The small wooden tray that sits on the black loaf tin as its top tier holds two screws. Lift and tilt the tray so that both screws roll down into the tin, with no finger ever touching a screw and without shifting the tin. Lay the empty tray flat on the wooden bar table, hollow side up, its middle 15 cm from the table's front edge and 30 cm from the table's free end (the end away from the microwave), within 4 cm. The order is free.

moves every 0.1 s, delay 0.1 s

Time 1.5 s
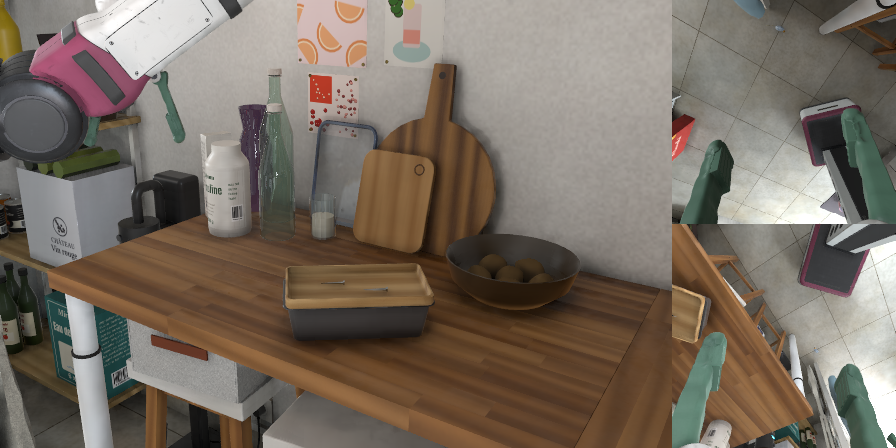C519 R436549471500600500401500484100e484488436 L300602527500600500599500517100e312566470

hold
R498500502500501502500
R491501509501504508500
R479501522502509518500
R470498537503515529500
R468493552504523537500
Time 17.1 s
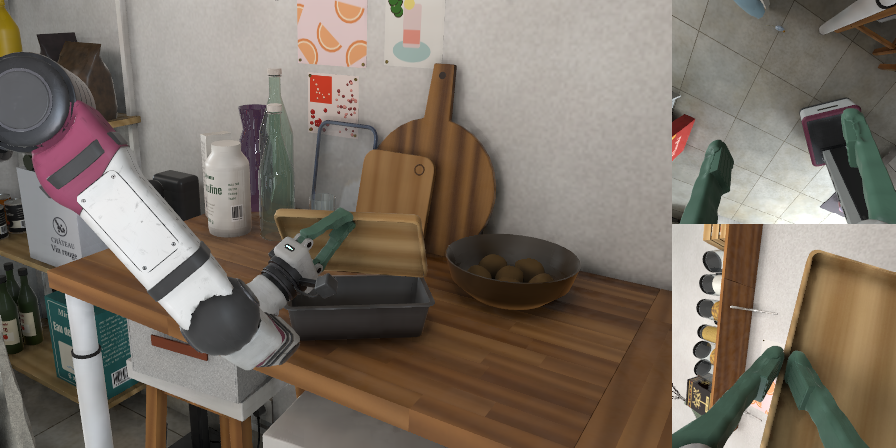C519 R509584497568451555522585548004e471584413 L301602527500600500599500517100e312566470

R497494506493499502500
R494491513486496503500
R491489519479493504500
R487490525474491505500
R483493528472490504500
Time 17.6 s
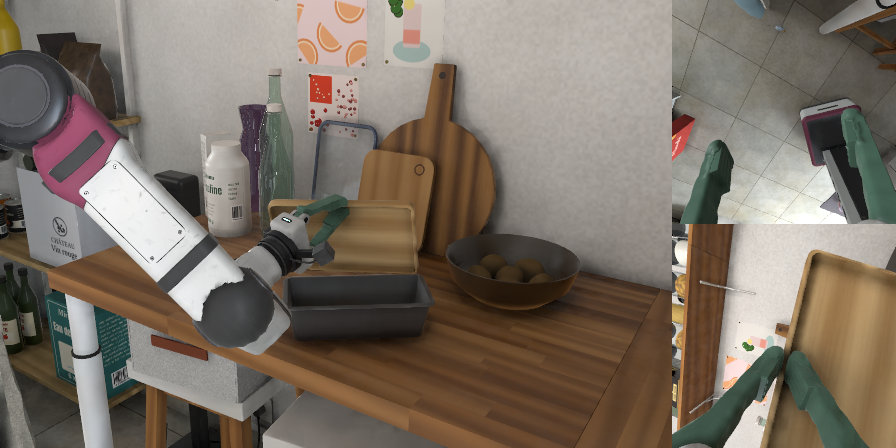C519 R506579505565477572512597520004e477577408 L301602527500600500599500517100e312566470

R481496528474490503500
R481498527476490502500
R481500526478490501500
R481502525479491500500
R480504525479491499500
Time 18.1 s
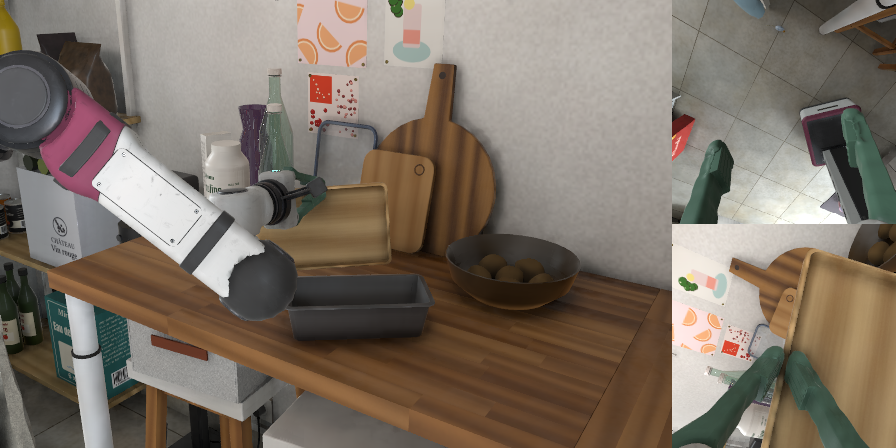C519 R497579519552513585508598481004e482573413 L301602527500600500599500517100e312566470

R477506525478489498500
R473509527477488497500
R470512528475486496500
R466516529474485495500
R463519530474483494500
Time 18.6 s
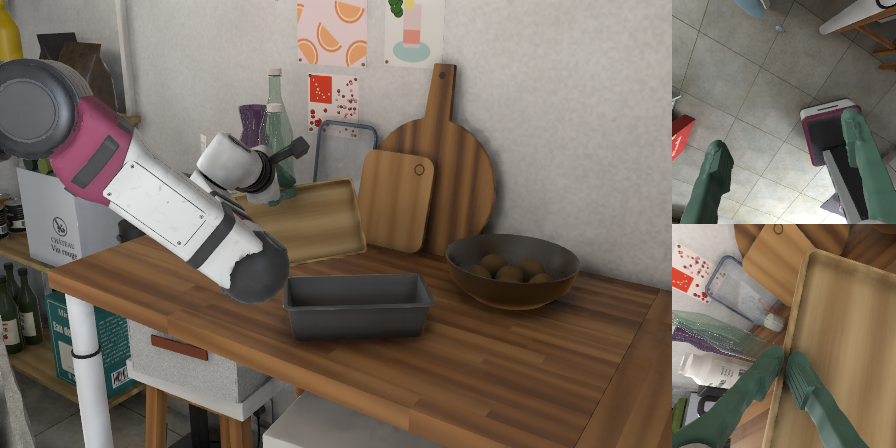C519 R483584534535547581521580444004e478577431 L301602527500600500599500517100e312566470

R458524530474481492500
R455528529474480490500
R453531527476480488500
R453532524479480487500
R453534521482479486500
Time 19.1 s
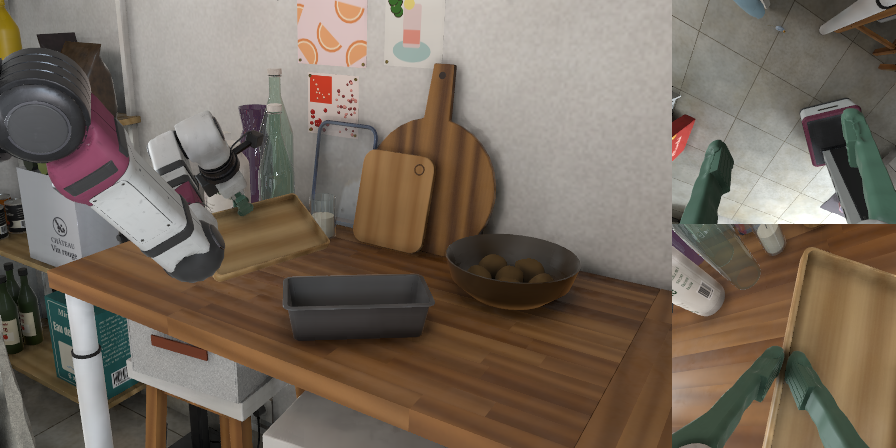C519 R459599551520578560555541428004e454584461 L301602527500600500599500517100e312566470

R454535518484479485500
R455537515487479484500
R457538514490478484500
R462536511493480486500
R467532509496482489500
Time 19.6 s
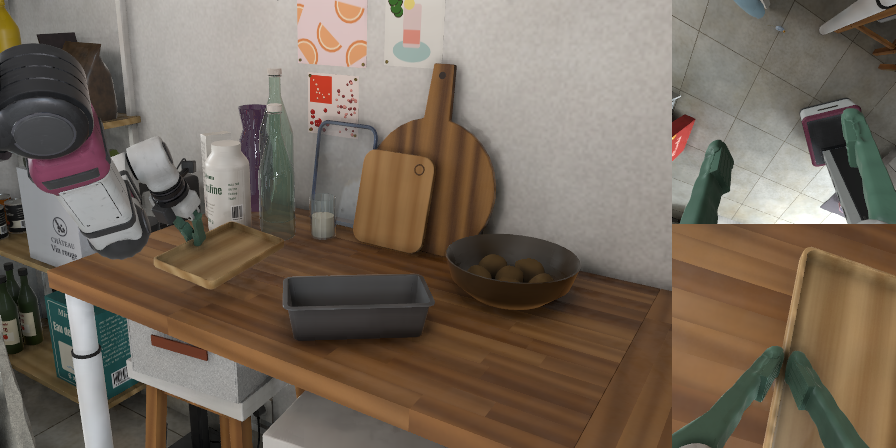C519 R432621561523586545589501454004e422580476 L300602527500600500599500517100e312566470

R475526506498485493500
R482521504499489496500
R490517503500493498500
R494514502501496499500
R498510501501498500500
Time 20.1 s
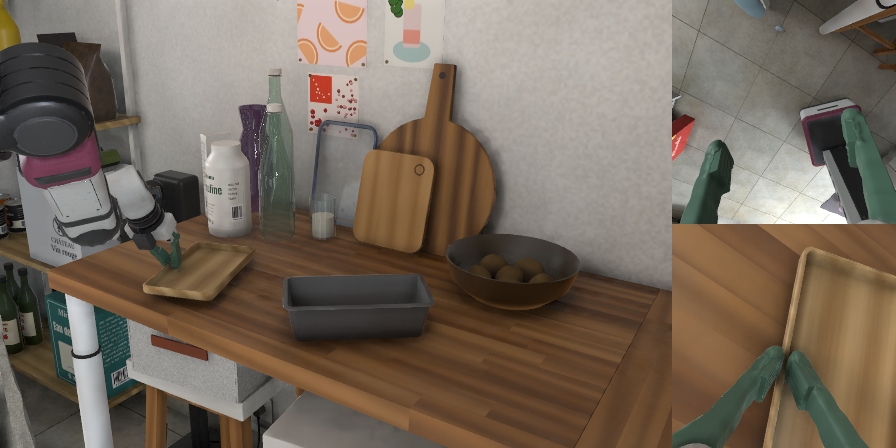C519 R422632563520586546596493471004e415577478 L301602527500600500599500517100e312566470

R500506500
R501503500
hold
hold
R501500499500500500514
hold
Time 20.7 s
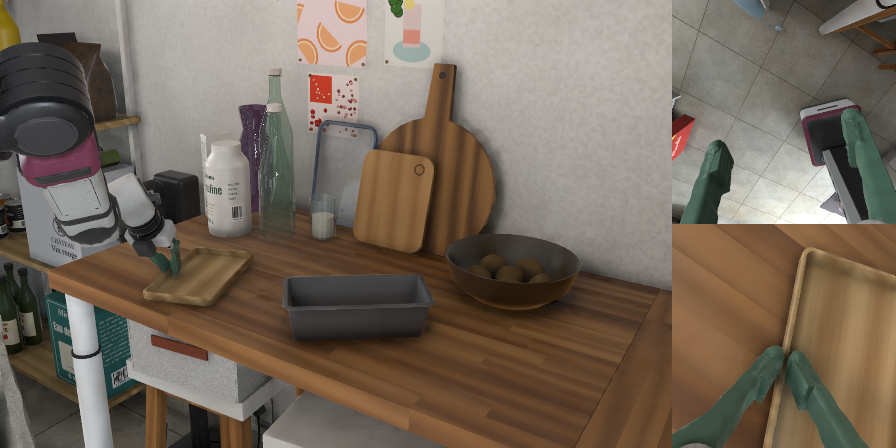C519 R422635564520586547596493472004e415577478 L300602527500600500599500517100e312566470

hold
R500499500
hold
hold
R500499500500500500510
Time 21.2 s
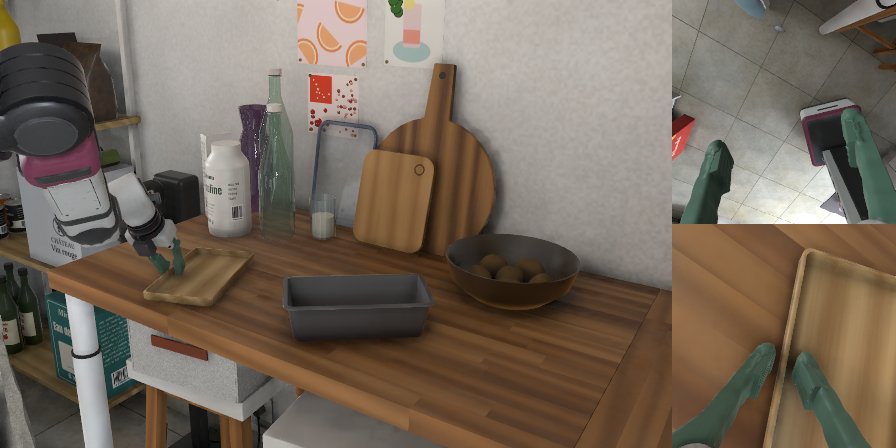C519 R422635564520586547596493472020e415577478 L300602527500600500599500517100e312566470

R500495500
R500488499500500500536
R499477498
R499467496500500500540
R499462494500500500540
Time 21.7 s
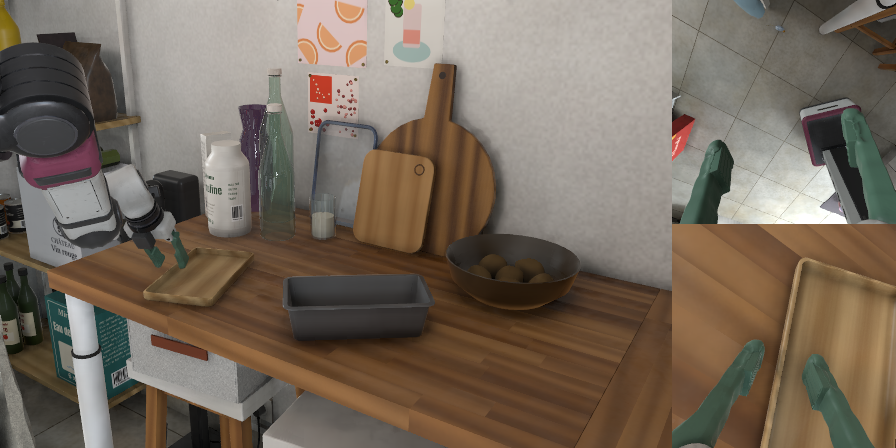C519 R422629563519586547596493473042e415578477 L300602527500600500599500517100e312566470

R498459493500500500540
R497460493499501500540
R497465493
R498474495
R498484497500500499500
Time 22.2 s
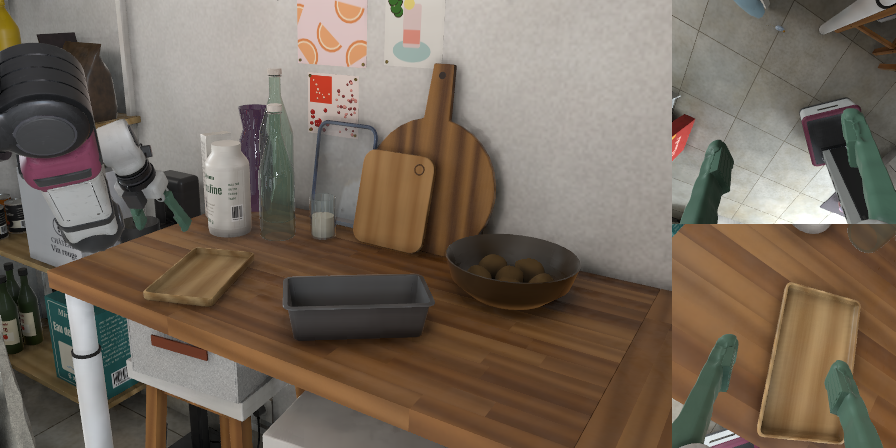C519 R421608560519586547596494472086e416579476 L300602527500600500599500517100e312566470

R499492498
hold
hold
hold
hold
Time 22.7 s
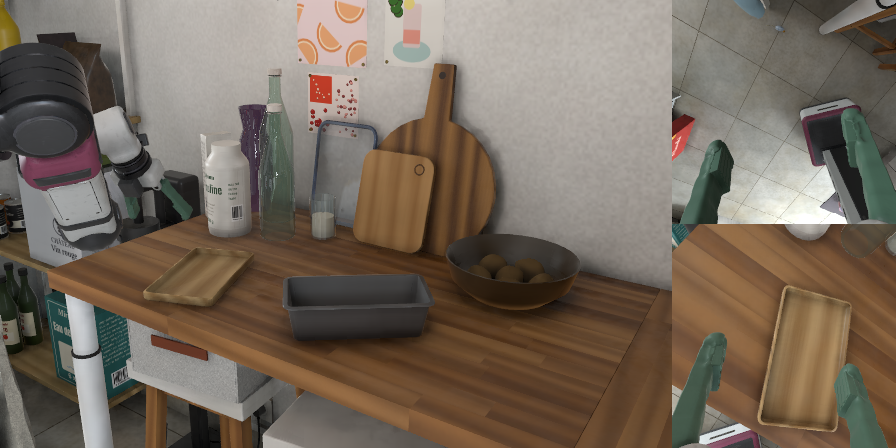C519 R420604559520586547596493472099e415578477 L300602527500600500599500517100e312566470

hold
hold
hold
hold
hold
